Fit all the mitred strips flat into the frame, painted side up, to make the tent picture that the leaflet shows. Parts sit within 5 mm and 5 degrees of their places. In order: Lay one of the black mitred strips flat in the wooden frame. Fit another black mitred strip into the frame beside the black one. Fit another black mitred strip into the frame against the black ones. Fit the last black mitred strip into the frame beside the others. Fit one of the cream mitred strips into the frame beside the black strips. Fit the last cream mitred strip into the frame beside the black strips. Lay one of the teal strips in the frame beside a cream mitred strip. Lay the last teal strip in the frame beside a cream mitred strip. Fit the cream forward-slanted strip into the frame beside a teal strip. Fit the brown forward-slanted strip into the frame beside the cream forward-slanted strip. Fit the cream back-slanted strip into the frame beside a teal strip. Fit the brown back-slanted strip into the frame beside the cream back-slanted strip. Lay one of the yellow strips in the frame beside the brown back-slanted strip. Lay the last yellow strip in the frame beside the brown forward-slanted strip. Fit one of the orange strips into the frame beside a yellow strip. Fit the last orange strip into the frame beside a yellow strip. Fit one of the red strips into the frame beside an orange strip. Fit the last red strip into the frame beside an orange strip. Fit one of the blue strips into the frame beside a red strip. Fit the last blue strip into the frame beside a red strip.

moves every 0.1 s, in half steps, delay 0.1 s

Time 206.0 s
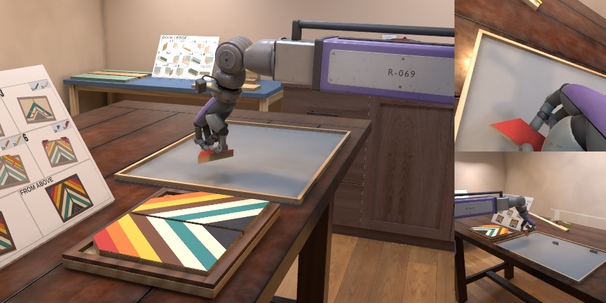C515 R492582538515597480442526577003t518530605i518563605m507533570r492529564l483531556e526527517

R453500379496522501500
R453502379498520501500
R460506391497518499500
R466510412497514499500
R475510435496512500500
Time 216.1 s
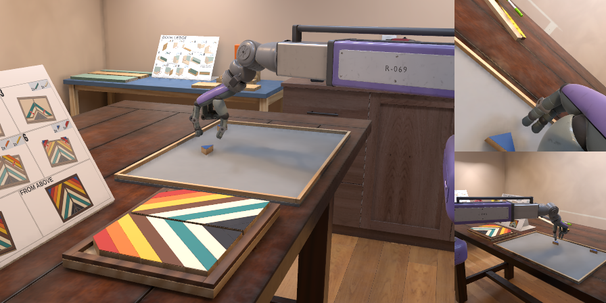C515 R489584595499600500406499535040t515519622i524574623m506575623r492532578l482532570e535533572

R498528488t499504500i500495500m500495500
R500520496t500505500i500495500m500495500
R501514497t500505500i500495500m500495500
Rt500505500i500495500m500495500
Rt500505500i500495500m500495500
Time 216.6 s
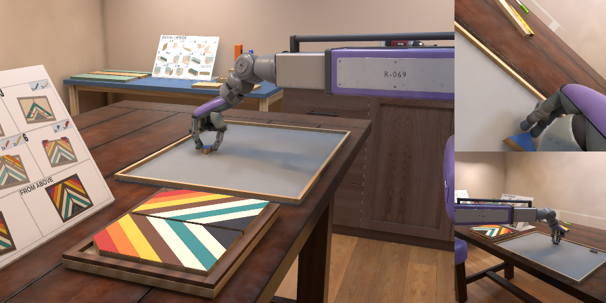C515 R488590592499600500406499535028t515525622i524567623m506568623r492532578l482532570e534538569

Rt500505500i500495499m500495500
Rt500505500i500495499m500495500
Rt500506499i500496499m500495500
Rt500503499i500502501m500499500
R501490502t501509497i499499500m500497498r500499498l501500499
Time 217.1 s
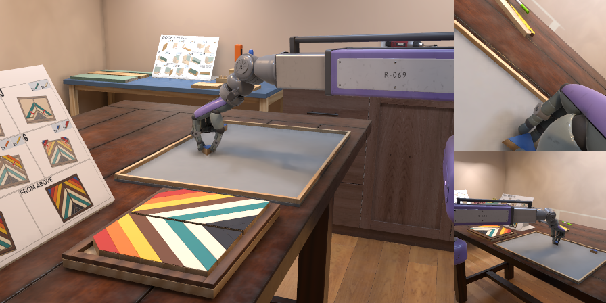C515 R488590592499600500406499535015t515530623i524560622m506561623r492532578l482532570e534539569

R500480500t501514495i499496499m500494497r500499496l502499496
R502472499t501510497i499495499m500494497
R501468497t500510497i499494499m500493498r500499496l502499496
R499466486499504498500m500493497r500499496l502499496
R495464465499510496500r500499496l501499496
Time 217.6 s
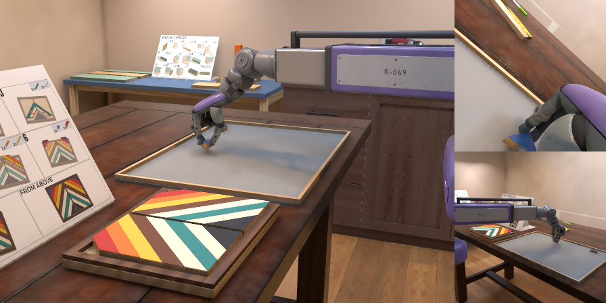C515 R488586592499600500406499535014t515533622i524561623m506561623r492531575l483531566e534535569

R492470441498516494500t501511496r500499496l501499496
R487476423498520494500t501512496r500499496l501500497
R485486401497524493500t501514495i499495498m499493497r500499496l501500497
R481492385495528491500t501515495i499494499m499492497r500499496
R479496375494532490500r500499496l500501498
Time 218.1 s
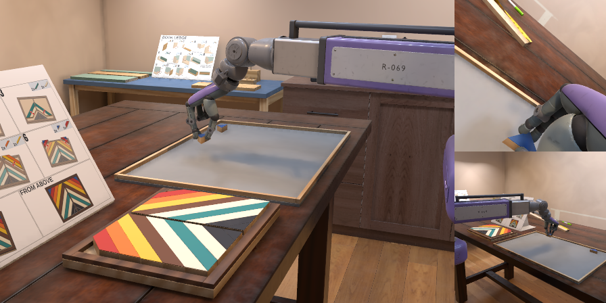C515 R485580577504600498412504548013t515532622i524560622m506561623r492529570l484530560e530528554

R479498375492532490500i499493498r500500496
R481498374492532490500i498492498l500501499
R481498374490532491500
R481498379490532491500r500500497l500501499
R479500375488534492500
